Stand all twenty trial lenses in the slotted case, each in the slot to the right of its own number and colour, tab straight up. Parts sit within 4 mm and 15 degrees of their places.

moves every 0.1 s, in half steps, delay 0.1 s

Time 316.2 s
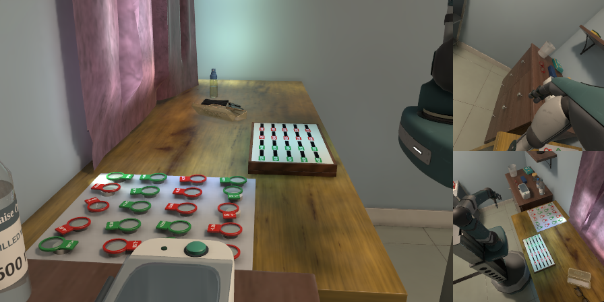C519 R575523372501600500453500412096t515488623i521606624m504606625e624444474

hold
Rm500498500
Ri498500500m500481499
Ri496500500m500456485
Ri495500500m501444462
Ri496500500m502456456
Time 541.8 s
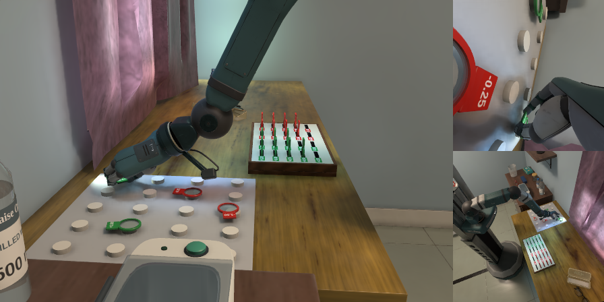C519 R448583445452564560421498439010t516529624i515564625m507544574e541473427

Rt500505498i501494498m500500498
Rt501509497i501491497m500500497
hold
R500498500t501509498i501491498m500500497
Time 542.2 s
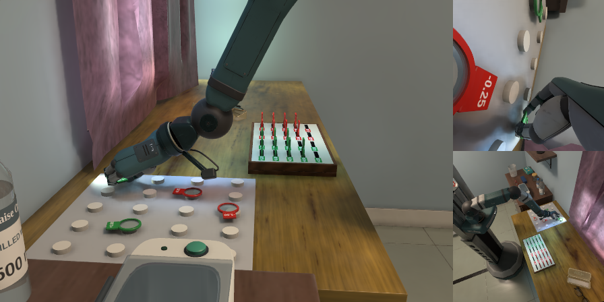C519 R448583445452564560421498439009t515530624i515563625m507544572e541473427

R500486500t501509498m500500497
R502468501m500500497
R506426505496504500500m500500497
R520392513487510501500
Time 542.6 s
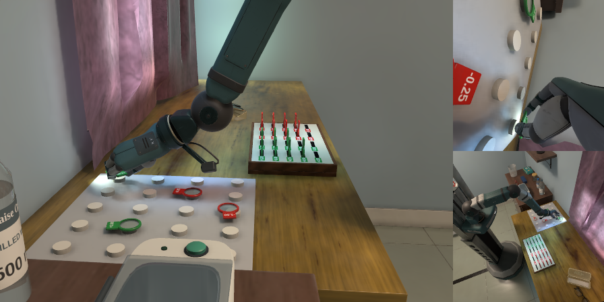C519 R448578445452564560420497440008t515530624i515563625m507544569e541469427

R552396532470526500500m500500497
R583422550452540500500
R598450561445550502500m500500497
R600468565444552503500
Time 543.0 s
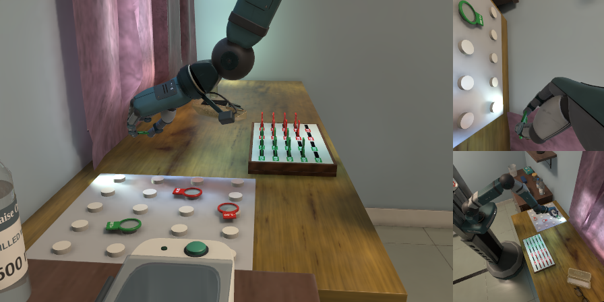C519 R462559452464579550409483462008t515530624i515563625m507544566e548446430

R602484565445556506500m500501498
R602492565446556509500
R602498565446558509500
R602500565448560509500
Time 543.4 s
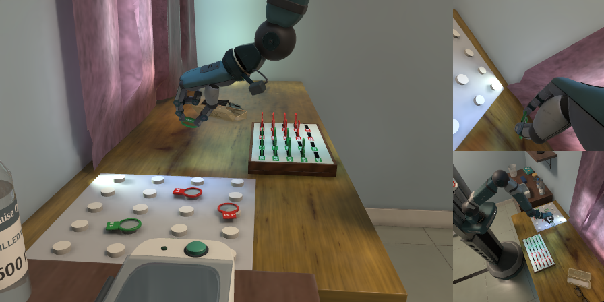C519 R484556464475593526405471511009t515530624i515563625m507545563e557434438

R601500563451560511500
R601500563452560514500
R602502561454562515500
R602502561455564517500
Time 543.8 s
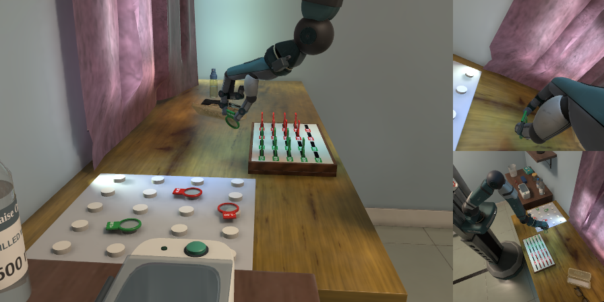C519 R506556475471596502424476561009t515530624i515563625m507545563e565428447

R601502558457564518500
R602504556459564519500
R600506556462564520500
R600510556463566523500
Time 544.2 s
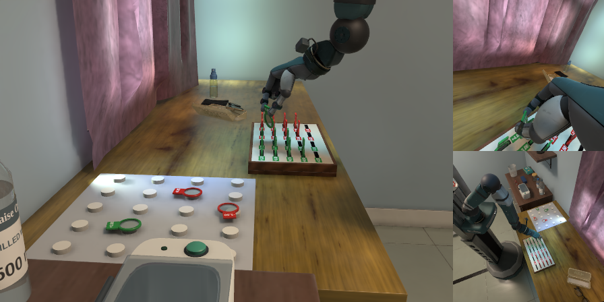C519 R527556486455588489465493593009t515530624i515563625m507545563e573426456

R599522553465566524500
R591536547471560522500
R557548530481538513500
R522550514
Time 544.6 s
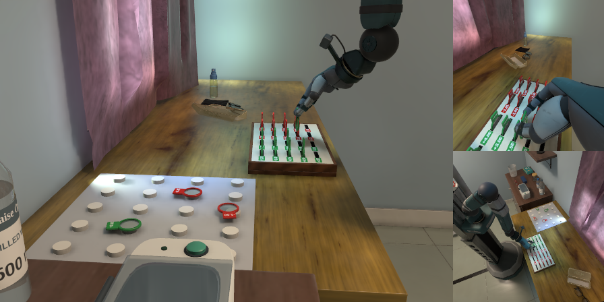C519 R545561496436577494508515599009t515530624i515563625m507545563e580429467

R506532505
hold
hold
hold
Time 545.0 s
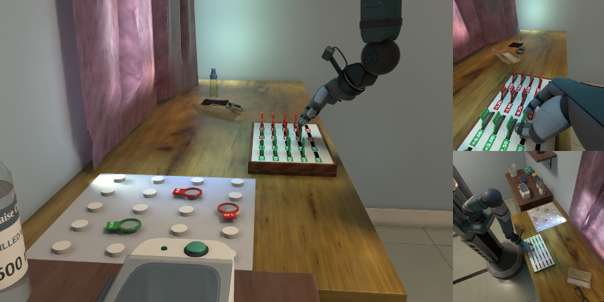C519 R546566497435576495511516598009t515530624i515563625m507545563e578436472

R501502503495500496500
R501506503492500494500
R502506501494500495500
R500508500
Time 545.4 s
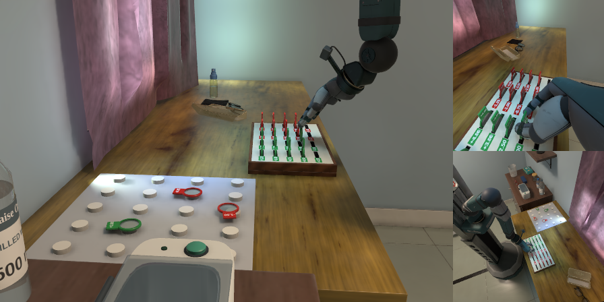C519 R546567497438578492512519597009t515530624i515563625m507545563e579435472

R499514502
R500522500
R500520500
R500514500t500506499i501493498
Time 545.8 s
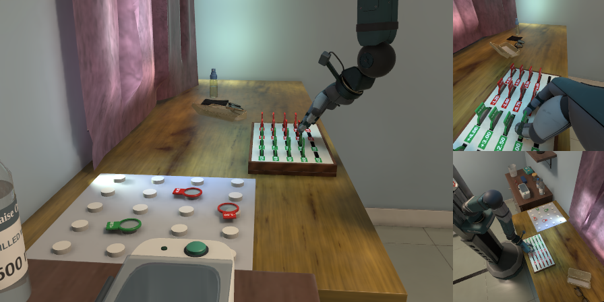C519 R546571497438578491512520597009t515530624i515563625m507545563e578438473

R502508501t500502499i500498499
Rt500499500i500501500
R500502500t500497500i500503500
Rt500496500i500505500
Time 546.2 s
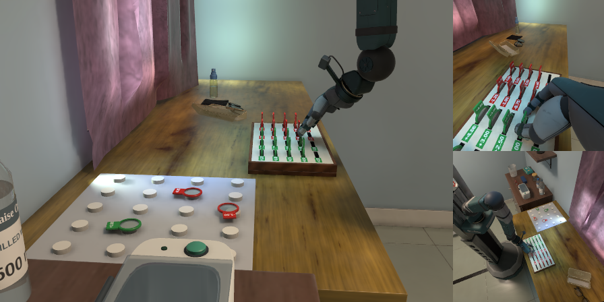C519 R546573497438578492512520597011t515529624i515564625m507545563e577440474

R500500500t500496500
Rt500498500m500499503
Rt500499500i500502500m500499506
Rt500499500m499498507
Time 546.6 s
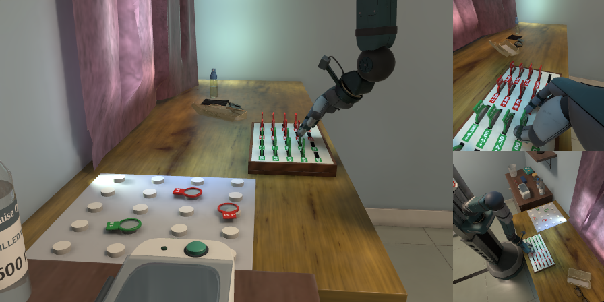C519 R546573497438578492512520597016t515525624i515568625m507545565e577440474

Rm499499507
Rm500500502
Rm500500502
Rm500500502
Rm500500502
R501496494m500500502
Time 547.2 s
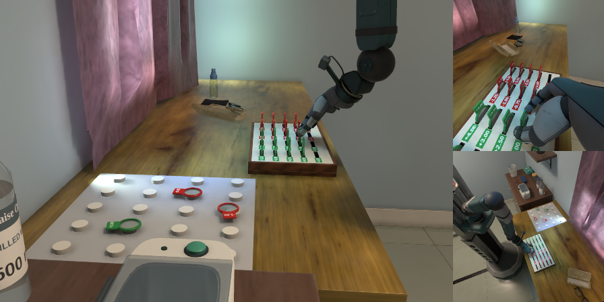C519 R546573497438578492512520597017t515525624i515570625m506543572e577440474

R499492487500498500500
R499492488
R499492493
R500490500
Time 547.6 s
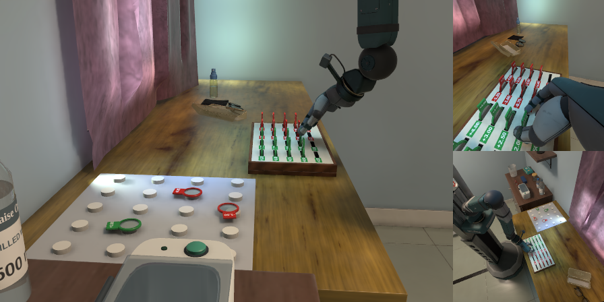C519 R546571495438578491511520597017t515525624i515570625m506543574e577439473

R500484504
R500470504
R497460497501498498500t500496500i500503500
R483464469505480494500
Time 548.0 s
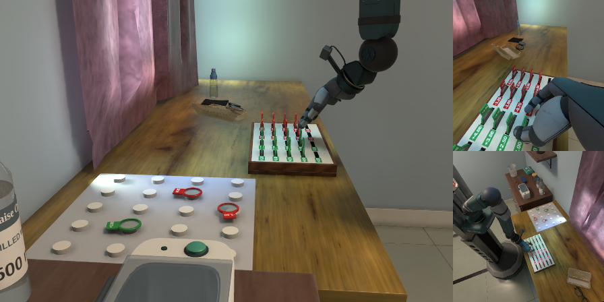C519 R546566495438578491511520597017t515525624i515570625m506543574e579434471

R463474440513462486500
R450486416518446480500
R444494400521436479500
R440496394522432479500
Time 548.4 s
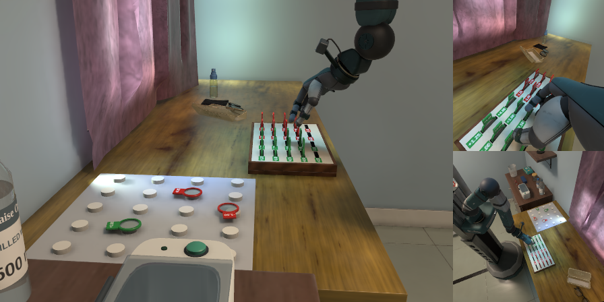C519 R539562481453586482481510598022t515521624i515572625m506543574e576428462

R439498392524430480500
R440498390525430483500
R440498390524430485500
R440498390526430485500
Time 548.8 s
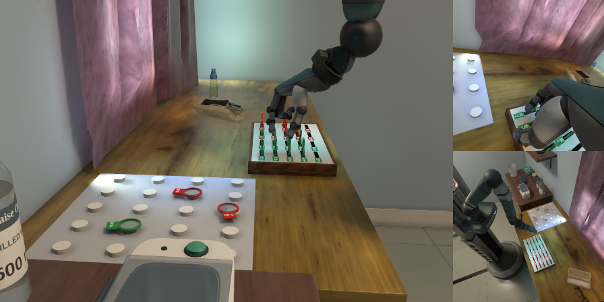C519 R527561459477595481435499576022t515521624i515572625m506543574e568425448

R441500386527430488500
R441500386526430490500
R442498384528430491500
R443498383529430493500
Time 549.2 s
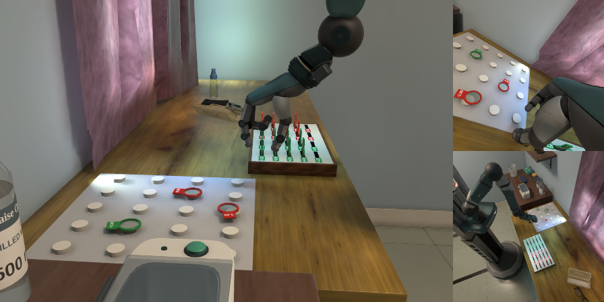C519 R515562436493600495405495531022t515521624i515573625m506543574e562424432

R445506383528432495500
R450530392526438496500
R457554409522448499500
R475560443513470501500
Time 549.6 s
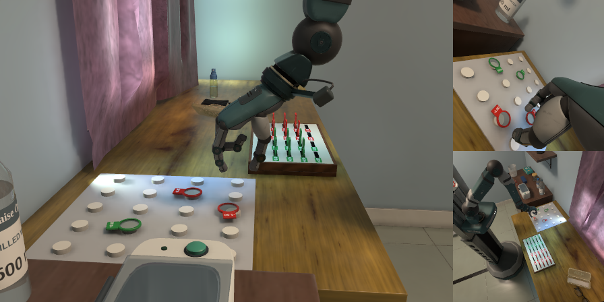C519 R504566415496599514402498483022t515521624i515573625m506543574e558427417

R493552477
R501530494500498500500
R499510497
R499502497
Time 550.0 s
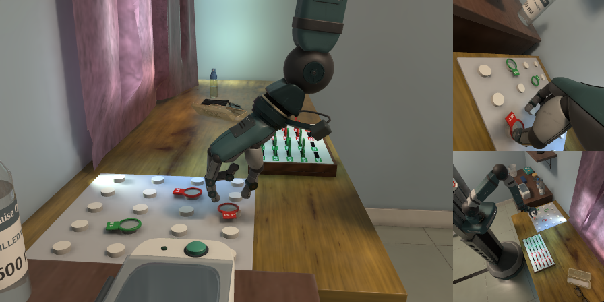C519 R502575410494598517404499473022t515521624i515573625m506543574e551436413

hold
R500504500
R500518500
R500534500
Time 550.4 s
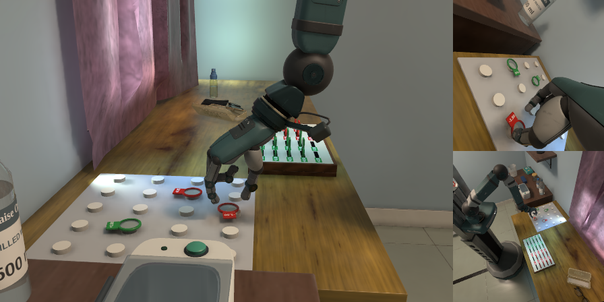C519 R502576410494598517404499474022t515521624i515573625m506543574e551437413

R502536501
R502526501504496502500
R509514500520472509500
R517506497539448515500
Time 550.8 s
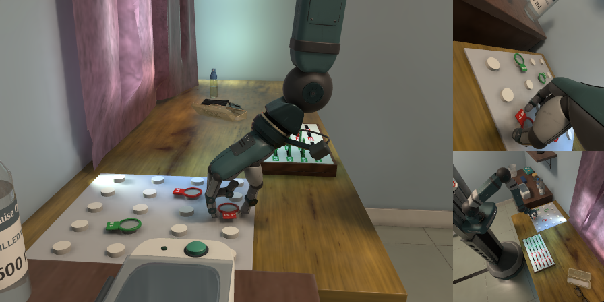C519 R502582410492598520405499470022t515521624i515573625m506543574e548443412

R521502498541448521500
R520502500536458523500
R523504502531466523500
R525504502528472526500
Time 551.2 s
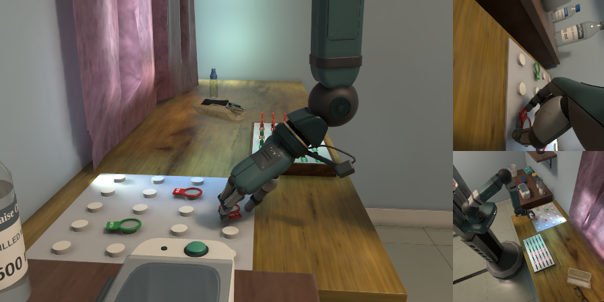C519 R506582410467585541422499438022t515521624i515573625m506543574e546447410

R525506507530474531500
R522508510529476533500
R510506502521484522500t500504500i500496500
R496504494509492510500t500503500i500498500
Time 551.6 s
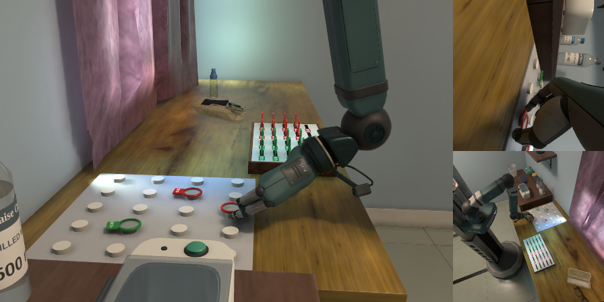C519 R510583412442566549435499424022t515521624i515572625m506543574e543457409

R494502495502496505500t500504500i500497500
R498500499t500499500i499500500
R500500500500500500500t500503500i500496500
Rt500499500i499500500
Ri500501500
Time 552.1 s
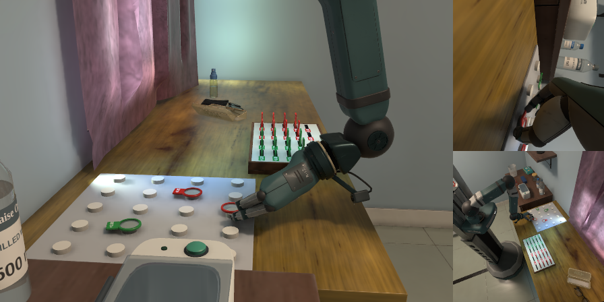C519 R508583411439562549437499422017t515524624i515569625m506543574e542460408

R500502500501500503500i500502500
R498502499501498507500t500504500i500495500
Ri500495500
Ri500495500
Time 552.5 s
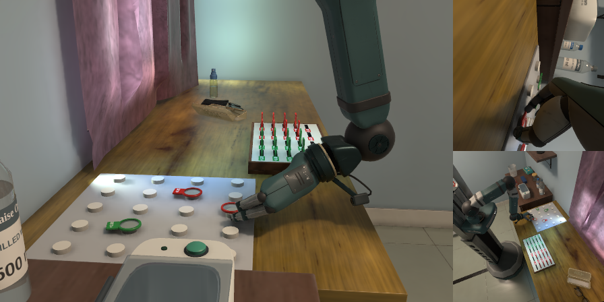C519 R508583411437560549437498422016t515525624i515568626m506543574e542462408

R500500500t500503500i500494500
Rt500503500
Rt500503500i501494500
Rt500501500i500497499
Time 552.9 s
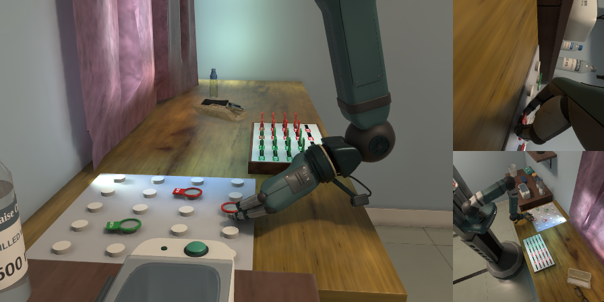C519 R508583411437560549438497422010t515528624i515563626m506543574e542462408

Rt500505499i501494498m500500499
Rt501509498i501491497m500500497
Rt501511497i501491497
R500498500t501512497i501490497m500500497
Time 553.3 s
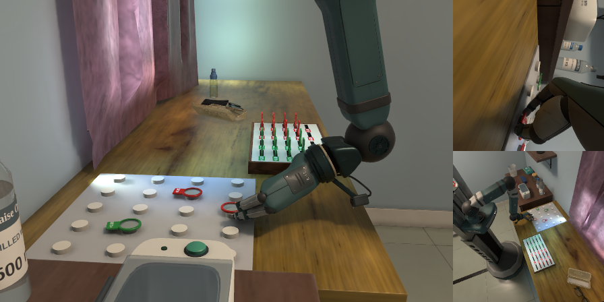C519 R508583411437560549438497422009t515528624i515561625m506543572e542462408

R500488500i502490497m500500497
R499470502m500500497
R503432508498504499500m500500497
R507400518492508499500
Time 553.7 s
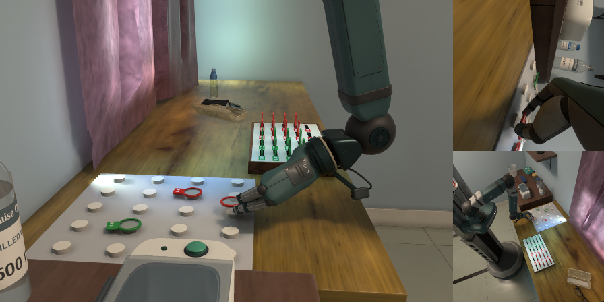C519 R508578411437560549437497422008t515529624i516561625m507543569e543459408

R517404549480524500500i501490497m500500497
R528424585468540499500
R535448608461552500500
R539466614458556501500m500500497
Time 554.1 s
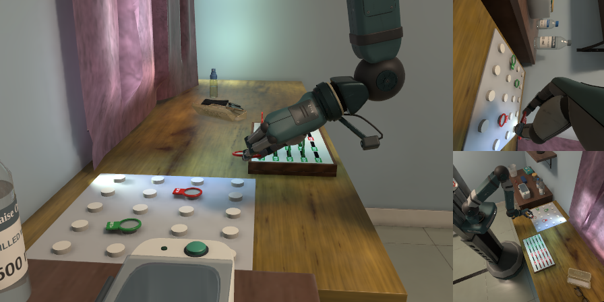C519 R513559424448570550422485440008t515529624i516561625m507543566e550438416

R539480614457558503500
R540488616458558505500
R541494619460560511500t502511497m500501499
R544498618461560513500
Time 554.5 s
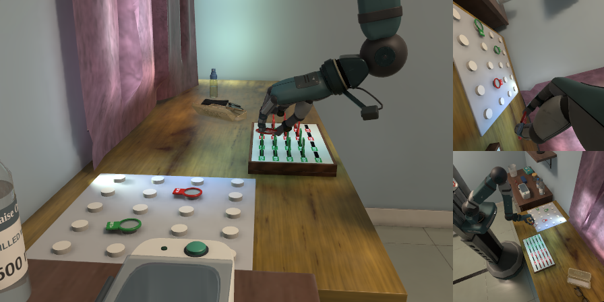C519 R523556447466584543406469486008t515529624i516561625m507544563e557431433

R542500617461560513500
R544500618462560516500
R546500619465560519500
R546500619466560522500
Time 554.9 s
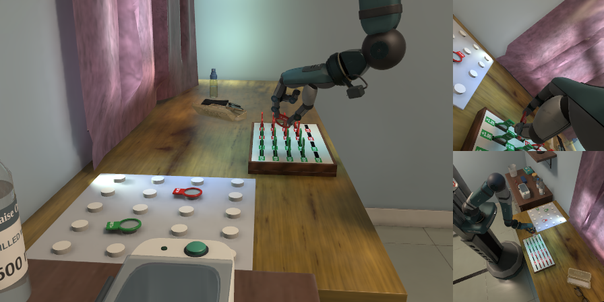C519 R532556471472591530415462537009t516529624i516561625m507544563e565430450

R547500620467560525500
R549500620468558527500
R551502621469558530500
R553504622471558531500
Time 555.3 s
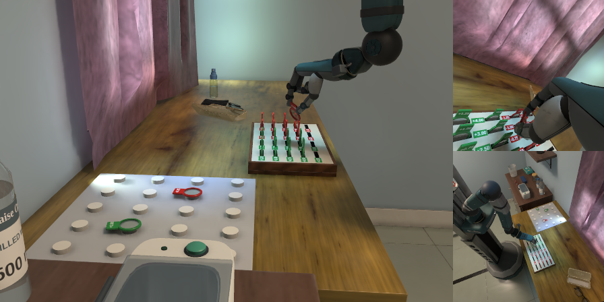C519 R542556496464591520449463578009t516529624i516561625m507544563e576430465

R553506622473556532500
R555512623474554534500
R553524618476550533500
R548536604480544530500
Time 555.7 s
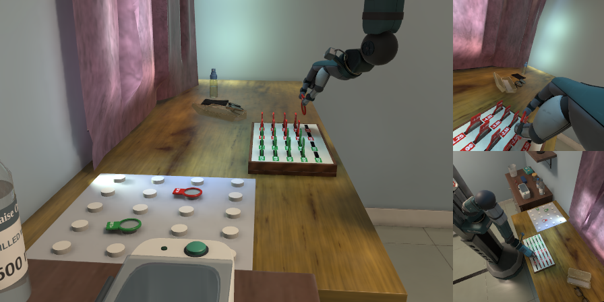C519 R552557521449584519494475597009t516529624i516561625m507544563e587433476

R532546565489528519500
R515548524497510507500
R505530504500502500500
R504510502
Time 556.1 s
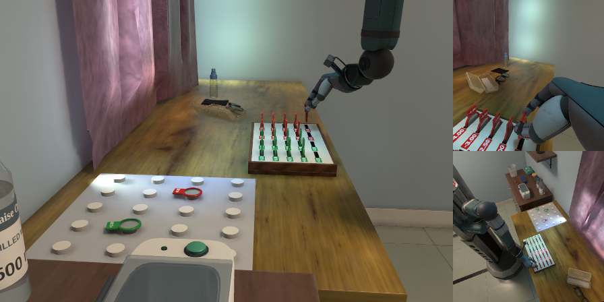C519 R556566532442579521513483598009t516529624i516561625m507544563e590443484

hold
hold
R501508503
R501514503501500498500
